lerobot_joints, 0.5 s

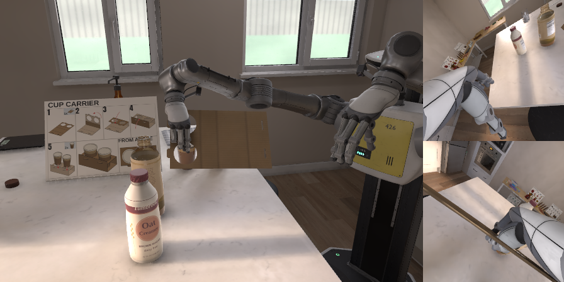R joints 98 37 -48 21 100 -93 -55, 815 -277 162, 0 0 -100, 41 91 0, 0, tips 19 54 131, 28 56 136, 5 40 128, -11 47 60. L joints 97 64 -54 107 81 -97 64, 649 197 269, 0 0 -100, -100 0 0, 104, tips 9 10 133, 25 -112 135, 6 -113 135, -11 -113 131. Torso joints 587. Base. Camera 1289 545 540, -54 -76 -35, -81 58 -1
{"right_j1.pos": 98.4, "right_j2.pos": 37.2, "right_j3.pos": -48.1, "right_j4.pos": 20.9, "right_j5.pos": 100.4, "right_j6.pos": -92.8, "right_j7.pos": -55.4, "right_grip.pos": 0, "right_thumb_x.pos": 19.3, "right_thumb_y.pos": 53.6, "right_thumb_z.pos": 130.8, "right_index_x.pos": 27.6, "right_index_y.pos": 56.3, "right_index_z.pos": 136.4, "right_middle_x.pos": 5.4, "right_middle_y.pos": 39.9, "right_middle_z.pos": 128.1, "right_ring_x.pos": -11.1, "right_ring_y.pos": 47.0, "right_ring_z.pos": 60.2, "left_j1.pos": 96.8, "left_j2.pos": 63.6, "left_j3.pos": -53.5, "left_j4.pos": 107.3, "left_j5.pos": 81.1, "left_j6.pos": -96.7, "left_j7.pos": 63.8, "left_grip.pos": 100, "left_thumb_x.pos": 8.8, "left_thumb_y.pos": 10.0, "left_thumb_z.pos": 133.1, "left_index_x.pos": 24.9, "left_index_y.pos": -112.5, "left_index_z.pos": 134.8, "left_middle_x.pos": 6.5, "left_middle_y.pos": -112.6, "left_middle_z.pos": 135.3, "left_ring_x.pos": -11.3, "left_ring_y.pos": -113.3, "left_ring_z.pos": 131.3, "t1.pos": 586.6, "forward.pos": 0.0, "left.pos": 0.0, "turn_left.pos": 0.0}

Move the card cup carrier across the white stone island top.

{"right_j1.pos": 92.5, "right_j2.pos": 43.1, "right_j3.pos": -54.1, "right_j4.pos": 35.1, "right_j5.pos": 107.2, "right_j6.pos": -86.9, "right_j7.pos": -50.0, "right_grip.pos": 0, "right_thumb_x.pos": 32.3, "right_thumb_y.pos": 79.5, "right_thumb_z.pos": 115.5, "right_index_x.pos": 17.3, "right_index_y.pos": 27.3, "right_index_z.pos": 121.4, "right_middle_x.pos": 5.4, "right_middle_y.pos": 38.7, "right_middle_z.pos": 127.9, "right_ring_x.pos": -11.0, "right_ring_y.pos": 46.2, "right_ring_z.pos": 60.2, "left_j1.pos": 97.0, "left_j2.pos": 63.5, "left_j3.pos": -53.5, "left_j4.pos": 107.1, "left_j5.pos": 81.2, "left_j6.pos": -96.8, "left_j7.pos": 63.6, "left_grip.pos": 100, "left_thumb_x.pos": 8.8, "left_thumb_y.pos": 10.0, "left_thumb_z.pos": 133.1, "left_index_x.pos": 24.9, "left_index_y.pos": -112.5, "left_index_z.pos": 134.8, "left_middle_x.pos": 6.5, "left_middle_y.pos": -112.6, "left_middle_z.pos": 135.3, "left_ring_x.pos": -11.3, "left_ring_y.pos": -113.3, "left_ring_z.pos": 131.3, "t1.pos": 584.6, "forward.pos": 0.0, "left.pos": -0.1, "turn_left.pos": 0.0}
